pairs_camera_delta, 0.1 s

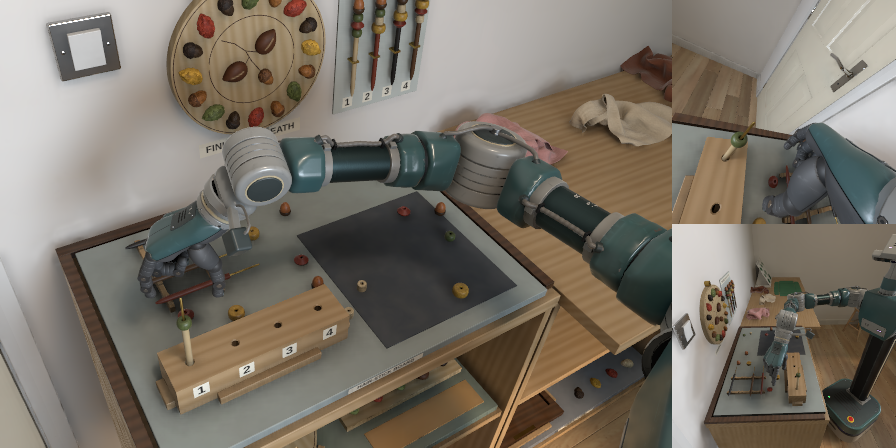R -206 88 872, -5 74 67, -100 0 -8, 51, tips 15 2 124, 15 91 126, 6 44 74, -10 40 66, -21 39 60. Base. Camera 785, 5 -74 -67

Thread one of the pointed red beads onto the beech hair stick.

position x=-4 y=+6 z=+19 rotation rx=+0.3 ry=-4.8 rz=-4.4 grip=-14 thumb thumb_x=+0 thumb_y=+12 thumb_z=-14 index index_x=+0 index_y=-11 index_z=-16 middle middle_x=+0 middle_y=+0 middle_z=+0 ring ring_x=+0 ring_y=+0 ring_z=-1 little little_x=+1 little_y=-1 little_z=-1 | base forward=+0 left=+0 turn_left=+0.0
